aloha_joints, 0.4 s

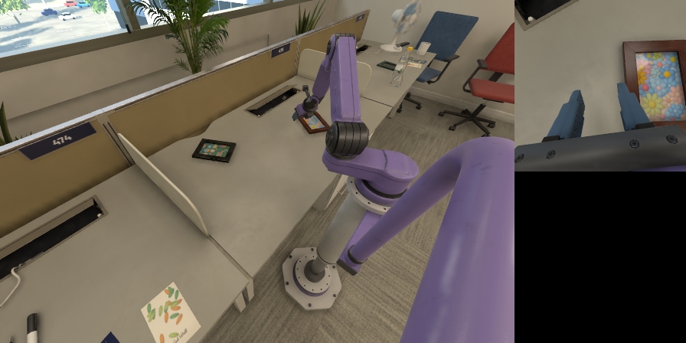R joints -23 76 61 92 121 14 33, 478 -350 90, 50 -32 -80, -43 -90 10, 47. Camera 32 482 674, 44 -50 -75, -74 -67 0
[-0.402, 1.334, 1.058, 1.604, 2.108, 0.242, 0.569, 0.50]

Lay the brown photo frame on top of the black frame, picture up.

[-0.233, 1.240, 1.078, 1.556, 2.057, 0.215, 0.652, 0.50]
